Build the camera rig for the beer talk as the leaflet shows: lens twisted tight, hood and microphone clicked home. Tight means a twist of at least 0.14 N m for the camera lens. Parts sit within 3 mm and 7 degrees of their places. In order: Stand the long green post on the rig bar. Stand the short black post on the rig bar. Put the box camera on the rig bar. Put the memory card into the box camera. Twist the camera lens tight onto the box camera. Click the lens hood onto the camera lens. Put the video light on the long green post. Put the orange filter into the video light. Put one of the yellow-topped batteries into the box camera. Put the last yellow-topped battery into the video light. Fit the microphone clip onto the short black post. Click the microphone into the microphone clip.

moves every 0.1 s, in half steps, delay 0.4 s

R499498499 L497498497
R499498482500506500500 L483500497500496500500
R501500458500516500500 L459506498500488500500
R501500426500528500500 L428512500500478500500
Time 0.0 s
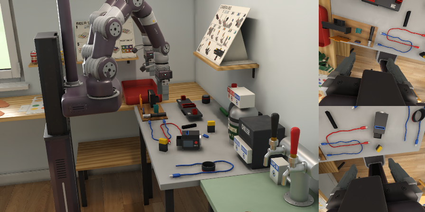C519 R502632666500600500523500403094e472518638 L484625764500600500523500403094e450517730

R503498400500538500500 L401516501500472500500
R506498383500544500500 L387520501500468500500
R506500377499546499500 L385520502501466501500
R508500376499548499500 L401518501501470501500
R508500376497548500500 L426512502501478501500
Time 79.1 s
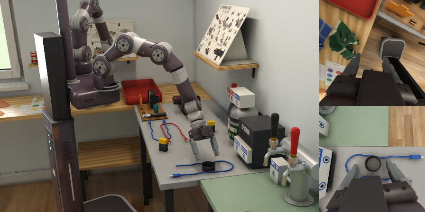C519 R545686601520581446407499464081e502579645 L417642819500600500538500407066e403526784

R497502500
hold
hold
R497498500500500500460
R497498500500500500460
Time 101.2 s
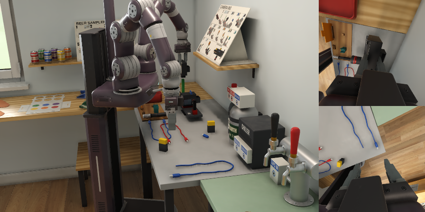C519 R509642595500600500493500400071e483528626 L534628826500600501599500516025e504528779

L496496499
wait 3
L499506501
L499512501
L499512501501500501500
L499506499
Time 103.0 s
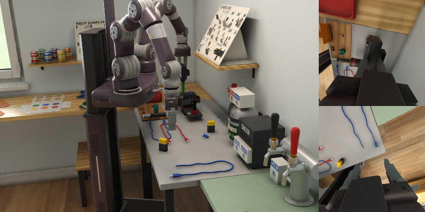C519 R509642595500600500493500400071e483528626 L534635826499600501599500516025e506532783

hold
L499502499500500500512
hold
hold
hold
L500484500
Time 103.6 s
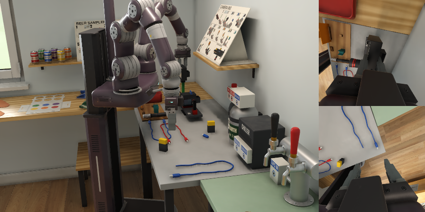C519 R509642595500600500493500400071e483528626 L534636826499600501599500516037e506532783

L500462500
L483454497499500499500
L459466492496500499500
L429492487494500500500
L403524483492500500500
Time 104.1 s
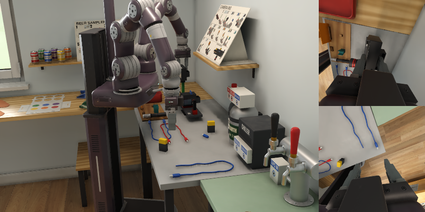C519 R509642595500600500493500400071e483528626 L534634826499600501599500516037e505530781

L387544481490500498493
L377562477487500501500
L380558482489500503500
L382554481489500500494
L383552480489500500500
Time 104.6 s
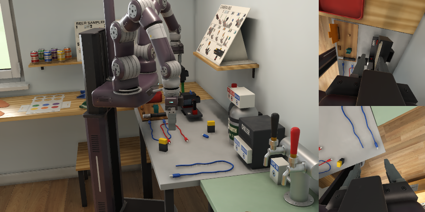C519 R509642595500600500493500400071e483528626 L518630823502600497599498516038e495527780

L384552478490500501500
L387552478490500501500
L389554480492500500500
L413554484493500501500
L449554491
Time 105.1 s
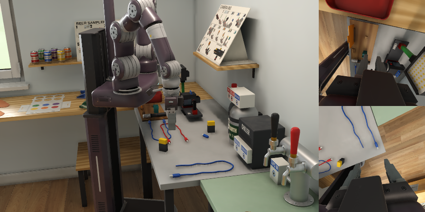C519 R509642595500600500493500400071e483528626 L486646818503599486599499516024e481533789

L480540497
L496520499
hold
hold
hold
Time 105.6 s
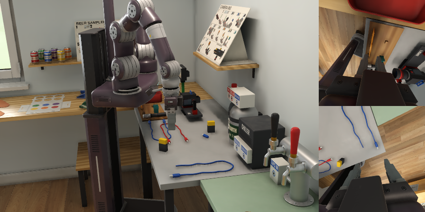C519 R509642595500600500493500400071e483528626 L465661814504598480599499516024e469542797

hold
hold
hold
hold
hold
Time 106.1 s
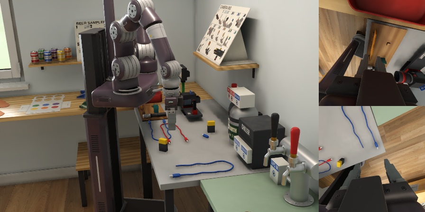C519 R509642595500600500493500400071e483528626 L465662814503598480599500516024e469543797

hold
hold
hold
hold
hold
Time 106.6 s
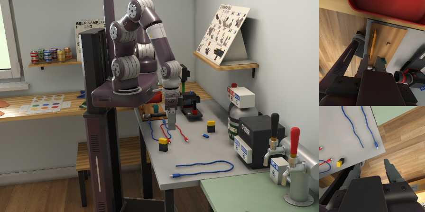C519 R509642595500600500493500400071e483528626 L465662814503598480599500516024e469543797

hold
L503520500
L504540499
L501546499
L500542500500502500495
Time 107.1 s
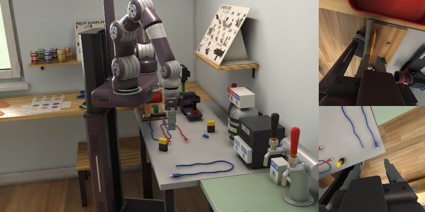C519 R509642595500600500493500400071e483528626 L465662814503598480599500516024e469543797

L500528497
L501512499500500500495
hold
hold
L499498499500500500495
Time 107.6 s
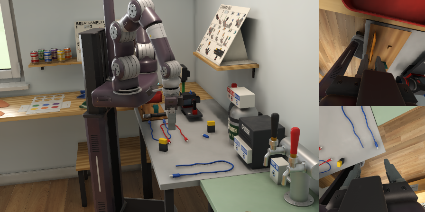C519 R509642595500600500493500400071e483528626 L465672814503598480599500516019e468551802

hold
L500500500500500500497
hold
L501500499500500500497
hold
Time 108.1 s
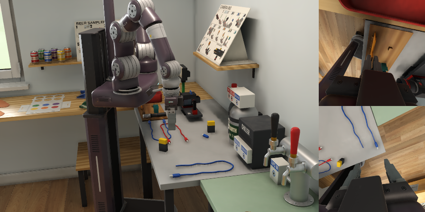C519 R509642595500600500493500400071e483528626 L465673814503598479599500516009e468551802

hold
L500500500500500500505
L500488500
L500468500
L504452499500508500500
